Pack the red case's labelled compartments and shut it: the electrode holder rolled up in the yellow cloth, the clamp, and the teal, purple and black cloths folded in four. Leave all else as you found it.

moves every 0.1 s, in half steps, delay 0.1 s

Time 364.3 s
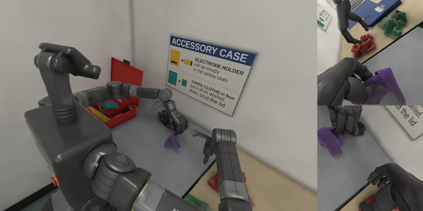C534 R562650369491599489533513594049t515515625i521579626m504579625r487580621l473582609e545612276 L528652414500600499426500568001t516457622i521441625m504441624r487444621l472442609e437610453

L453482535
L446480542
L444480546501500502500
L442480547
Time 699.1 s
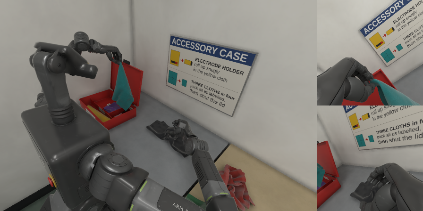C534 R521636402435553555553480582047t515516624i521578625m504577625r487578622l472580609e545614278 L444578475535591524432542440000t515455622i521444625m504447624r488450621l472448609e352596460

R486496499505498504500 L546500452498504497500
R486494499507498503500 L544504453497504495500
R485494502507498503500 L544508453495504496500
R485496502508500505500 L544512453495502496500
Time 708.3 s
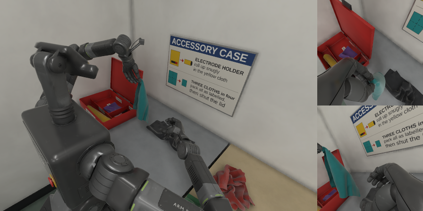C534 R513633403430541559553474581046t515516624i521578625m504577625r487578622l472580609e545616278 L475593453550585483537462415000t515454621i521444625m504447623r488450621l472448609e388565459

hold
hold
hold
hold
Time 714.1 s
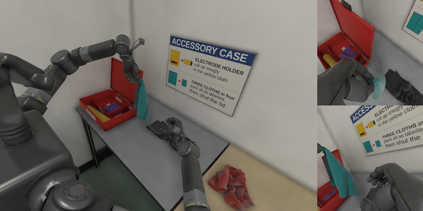C534 R513634404430541559553474581046t515516624i521578625m504577625r487578622l472580609e528629278 L475593453550585483537462415000t515454621i521444625m504447623r488450621l472448609e386567436

R488498503497508499500 L501498495502496499500
R481500504495514499500e512456497 L504498491501496497500
R477496505497516499500e515446498 L504498491502494496500
R471494501500512500500e508470498 L504498491502494496500
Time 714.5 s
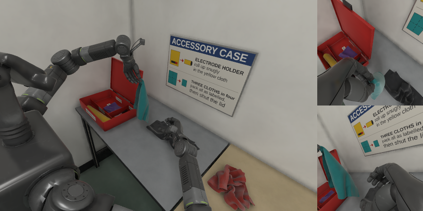C534 R511634405435543563559476577046t515516624i521578625m504577625r487578622l472580609e530621278 L476593452551585485539462416000t515454621i521444625m504447623r488450621l472448609e386567436

R472494500500510500500e498510501 L504498491502494496500
R476496503498512501500e489542502 L504496491502494496500
R477498505497516499500 L505498490503494498500
R473496505497518499500 L507498489502494496500
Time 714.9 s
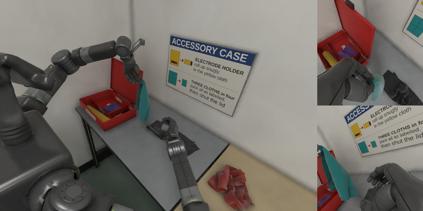C534 R507633405440543567564476573046t515516624i521578625m504577625r487578622l472580609e529624278 L478593451554584489541462417000t515454621i521444625m504447623r488450621l472448609e387567435

R471496506497522499500 L508500486504492495500
R469494507497522499500 L508498486504490495500
R469494507497522499500 L508498486504490495500
R468496505497522499500 L507498489504492495500
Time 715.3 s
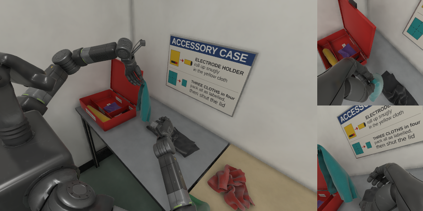C534 R501633407452545575575478562046t515516624i521578625m504577625r487578622l472580609e524640283 L480593448557582495546464419000t515454621i521444625m504447623r488450621l472448609e389566434

R466498506497522499500 L509498488504492495500
R465496507497520499500 L508498486502492496500
R467494508496520498500 L508498486502492496500
R467496508496522498500 L508498486504490495500
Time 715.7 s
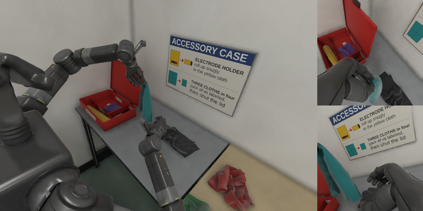C534 R495632409464546581584479550046t515516624i521578625m504577625r487578622l472580609e519649292 L482593446559581500549464421000t515454621i521444625m504447623r488450621l472448609e391565433

R466496506497522499500 L510498485504490495500
R466498506497520499500 L510498485504492495500
R466496506497520499500e472518559 L509498488504492495500
R467496508497522499500 L509498488504490495500
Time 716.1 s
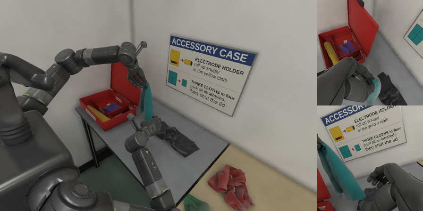C534 R489632410477548584591479537046t515516624i521578625m504577625r487578622l472580609e513654304 L485593443562578506553464423000t515454621i521444625m504447623r488450621l472448609e394565432

R467496508497522499500 L510498485504490495500
R466496506497520499500 L510500485504492495500
R467496508496520498500 L508498486502492496500
R469496507496520498500 L508498486502492496500
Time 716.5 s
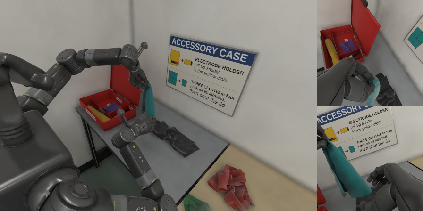C534 R483632412490550586595479523046t515516624i521578625m504577625r487578622l472580609e505658317 L487593441564576513557465426000t515454621i521444625m504447623r488450621l472448609e397564430

R474496507497516499500e473498552 L507498489502492496500
R479496503498512501500e489490539 L506498491502494496500
R487498501498508501500e495488526 L505498492
Re498492513
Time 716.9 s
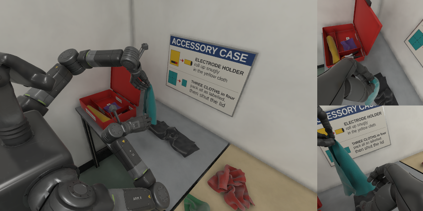C534 R479631413500552586597479513046t515516624i521578625m504577625r487578622l472580609e501656325 L489593439565574517560464428000t515454621i521444625m504447623r488450621l472448609e399564429

R497498499500502500500
hold
hold
hold
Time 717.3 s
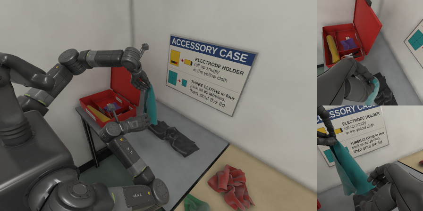C534 R478632414501552586597480511046t515516624i521578625m504577625r487578622l472580609e501656326 L489593439565574517559464428000t515454621i521444625m504447623r488450621l472448609e399564429

hold
R500498496 L498496497
hold
hold
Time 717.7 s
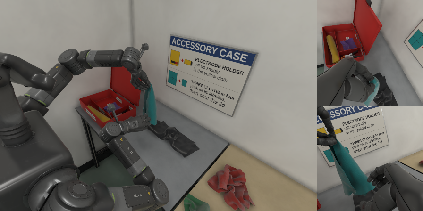C534 R478632413501552586597479511046t515516624i521578625m504577625r487578622l472580609e501656326 L489593439565574517559464428000t515454621i521444625m504447623r488450621l472448609e399564429

hold
hold
R499496498
hold
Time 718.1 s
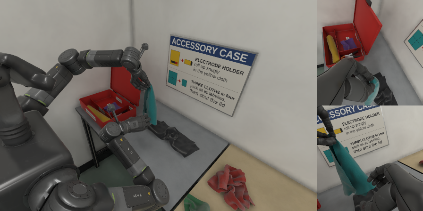C534 R478631413501552586597479511046t515516624i521578625m504577625r487578622l472580609e501656326 L489593439565574517559464428000t515454621i521444625m504447623r488450621l472448609e399564429

hold
hold
hold
hold
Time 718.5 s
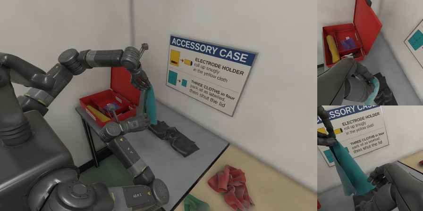C534 R479631413501552586597480511046t515516624i521578625m504577625r487578622l472580609e501656326 L489593439565574517559464428000t515454621i521444625m504447623r488450621l472448609e399564429

hold
hold
hold
hold
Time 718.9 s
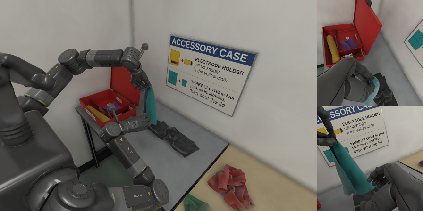C534 R478631413501552586597479511046t515516624i521578625m504577625r487578622l472580609e501656326 L489593439565574517559464428000t515454621i521444625m504447623r488450621l472448609e399564429

hold
hold
hold
hold
hold
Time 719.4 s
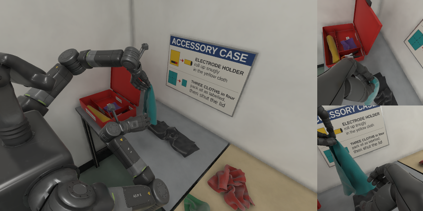C534 R478631413501552586597479511046t515516624i521578625m504577625r487578622l472580609e501656326 L489593439565574517559464428000t515454621i521444625m504447623r488450621l472448609e399564429

hold
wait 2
R500500504t500502500i500499500r500499500l500499500
R502504511501502502500t500507499i500496500m500498500r500498500l500498500
R505508520502502503500t500502500i500499500m500499500
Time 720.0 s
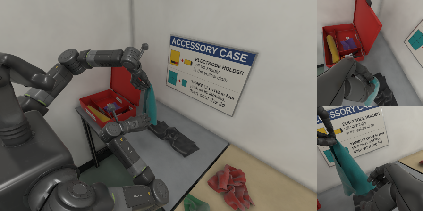C534 R479632414501552586597480511045t515517624i521577625m504577625r487578622l472580609e501656326 L489593439565574517559464428000t515454621i521444625m504447623r488450621l472448609e399564429

R507510526503504505500t500507499i500496500m500497500r500498499l500498500
R508510528502504508500t500498500i500499500m500499500
R508510528502504508500t500499500m500499500r500499500
R505508523
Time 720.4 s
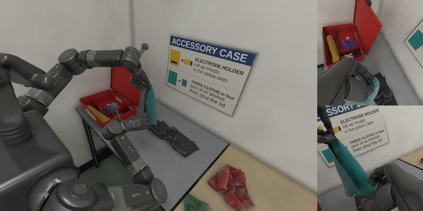C534 R480634420501551586598484508038t515521624i521574625m504575625r487575621l472577609e498657328 L489593439565574517559464428000t515454621i521444625m504447623r488450621l472448609e399564429

R504504514501502502500
R501500506501502502500e502496503
hold
hold
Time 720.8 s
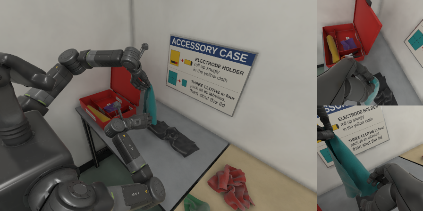C534 R481635423501550587599486507039t515520624i521574625m504575625r487575622l472577609e498657329 L489593439565574517559464428000t515454621i521444625m504447623r488450621l472448609e399564429

hold
R499500503500502500500t500501500i500499500r500499500l500499500
R500504507503504501500t500506500i500496500m500498500r500497500l500497500
R499506514504506502500t500501500i500499500m500499500r500498500
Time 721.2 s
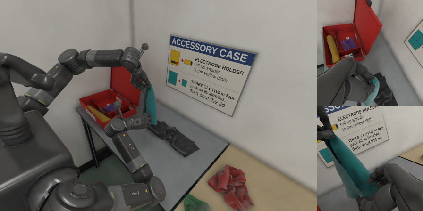C534 R481635424502550587599486506039t515520624i521573625m504575625r487575622l472577609e498657329 L489593439565574517559464428000t515454621i521444625m504447623r488450621l472448609e399564429

R500510519502506503500t500506499i500497499m500498499r500497500l500497500
R502510522503508505500t500499500i500499500m500498500
R502512522505508504500t500501500m500499500
R502510522504506502500t500506499i500496500m500499500
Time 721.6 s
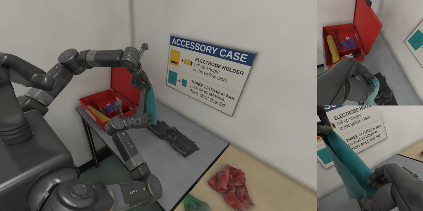C534 R482638428505548588599489501032t515524624i521571625m504572625r487571622l472573609e495658331 L489593439565574517559464428000t515454621i521444625m504447623r488450621l472448609e399564429

R502510522501504502500t500499500i500500501m500501500
R500510523t500505499i500497499m500498500
R501510521t500496501i500502500
R500508516
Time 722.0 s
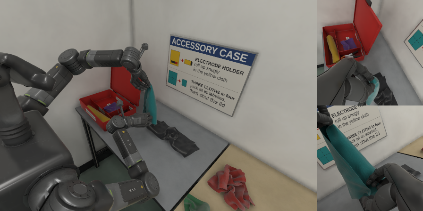C534 R482641433507547588599490498028t515527623i521568625m504572625r487571622l472573609e492658334 L489593439565574517559464428000t515454621i521444625m504447623r488450621l472448609e399564429

R500504512
Re504494502
hold
hold
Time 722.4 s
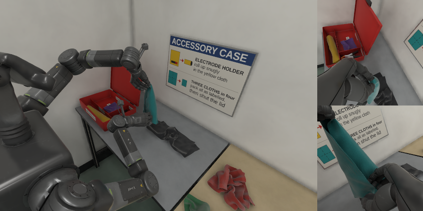C534 R482642436507547588599490498032t515524624i521570625m504570625r487571622l472573609e491658335 L489593439565574517559464428000t515454621i521444625m504447623r488450621l472448609e399564429

hold
hold
hold
hold
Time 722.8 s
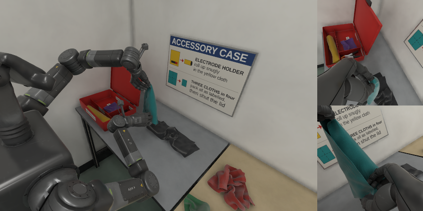C534 R482642436507547588599490498032t515523624i521570625m504570625r487571622l472573609e492657335 L489593439565574517559464428000t515454621i521444625m504447623r488450621l472448609e399564429

hold
R499492494t500501500i500499500r500499500l500498500
R498486489t500503500r500494500l500494500
R498482489t501509498i500495499m500498500
R498482489t500502500i500497500m500497500r500498500l500498500
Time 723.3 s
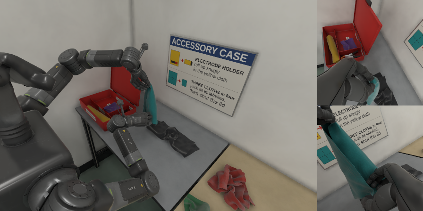C534 R482640434507547588599490498027t515527624i521569625m504570625r487567622l472569609e492657335 L489593439565574517559464428000t515454621i521444625m504447623r488450621l472448609e399564429

Rt500505499i500497500m500499500r500498500l500498500
Rt499498501i500500501m500499500r500501500l500501500
Rt500502500i500499500r500497500l500497500
Rt500507499i500496499m500497500r500497500l501497500
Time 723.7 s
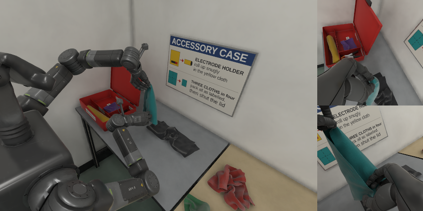C534 R482638434507547588599490498023t515529624i521567625m504568625r487566622l472568609e492657335 L489593439565574517559464428000t515454621i521444625m504447623r488450621l472448609e399564429

Rt500502501i500496500m500496501l501498500
Rr500499500
Rt500501500i500499500m500499500r500497500l500497500
Rt500499500m500498500r500501500l499500500
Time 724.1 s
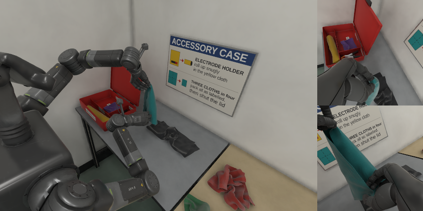C534 R482638434507547588599490498017t515532624i521563625m504564626r487563622l473565609e492657335 L489593439565574517559464428000t515454621i521444625m504447623r488450621l472448609e399564429

Rr500501500
Rt500502500i500497500m500495500r500498500l500498500
Rt500505499i500499500m500499499r500495500l500496500
Rt500501500m500498499r500498500l501498500
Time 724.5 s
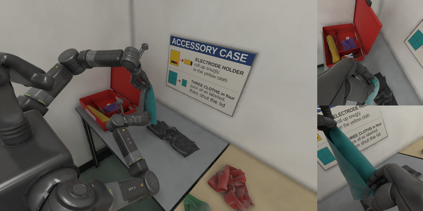C534 R482638434507547588599490498013t515533624i521561625m504561626r487562622l472563609e492657335 L489593439565574517559464428000t515454621i521444625m504447623r488450621l472448609e399564429

Rt500501500m500499500r500497500l500497500
Rt501507498i500496499m500497500r500496500l500496500
Rt500499500i500499500m500501500r500499500l500499500
Rt500506498i500498499m500499499r500498500l500498500
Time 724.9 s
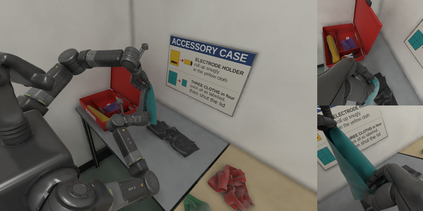C534 R482638434507547588599490498007t516538623i521559624m504559625r487557622l472559609e492657335 L489593439565574517559464428000t515454621i521444625m504447623r488450621l472448609e399564429

Rt499497501i500501501m500499500r500503500l500503500
Rt500501500m500499500l500502500
Rt501507498i500497499m500498499
Rt502516495i499491497m500496499
Rt500498501i500499500m500501501
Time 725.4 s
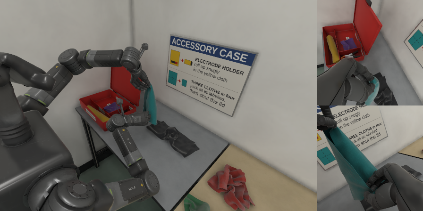C534 R482638434507547588599490498000t516543622i521556624m504558624r487560622l472561609e492657335 L489593439565574517559464428000t515454621i521444625m504447623r488450621l472448609e399564429

Rt500499500i500499500m500500501r500495500l500495500
Rt500507497i500494498m500497499r500494500l500494500
Rt501514494i500492497m500495498
hold
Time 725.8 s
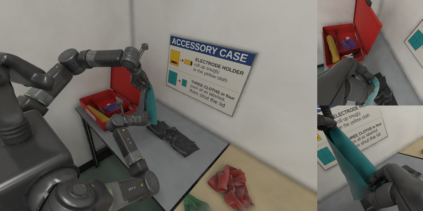C534 R482638434507547588599490498000t516542622i521556624m504557625r487554622l472556609e492657335 L489593439565574517559464428000t515454621i521444625m504447623r488450621l472448609e399564429

Rt501512495
hold
Rt501512495
Rr500499500
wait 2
R503496493499498498500 L500498496503502501500
R509496488498496497500 L500498496507506503500
R516496481497494495500 L498496497508512505500
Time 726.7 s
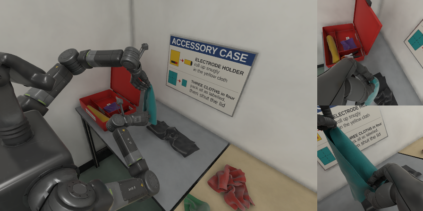C534 R482638433506547588599489499000t516543622i521556624m504557625r487553622l472555609e493657334 L489593439565574517559465427000t515454621i521444625m504447623r488450621l472448609e399564429

R522496475494492494500 L498496497509516506500e490492499
R526496473493490492500e537494468 L497498495510518508500
R526494473493490492500e539490467 L497498495511518510500
R524494474494490494500e534490468 L498498497511518507500
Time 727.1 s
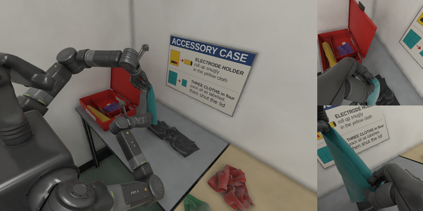C534 R486638429504550586599485505000t516543622i521556624m504557625r487553622l472555609e498656330 L489593439563576515553472420000t514454621i521444625m504447623r488450621l472448609e398562429

R524494474493490492500e533490469 L498498497511518507500
R524492474493490492500e533488469 L495498496511518507500
R524488474493490492500 L495498496510518508500
R525488476494490494500 L496500498510518508500
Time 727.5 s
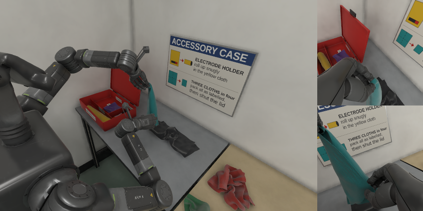C534 R491637424500554584597481512000t516543622i521556624m504557625r487553622l472555609e505654323 L488593438560579513543482412000t514454621i521444625m504447623r488450621l472448609e396562430

R525488476493490492500 L498500497511518507500
R525488476493490492500 L497500495511518507500
R523486477493490492500 L495500496510518508500
R523484477494490494500 L495502496510518508500
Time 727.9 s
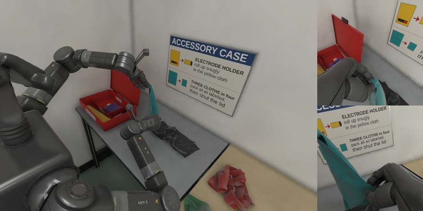C534 R497636419497559581595477520000t516543622i521556624m504557625r487553622l472555609e511651316 L488594438557581511532491406000t514454621i521444625m504447623r488450621l472448609e394562431

R523482479494490494500e530474472 L496500498511518507500
R523482479493492492500 L498500497511518507500
R523482479493492492500 L496502498509518506500
R521480480493490492500 L496502498509518506500
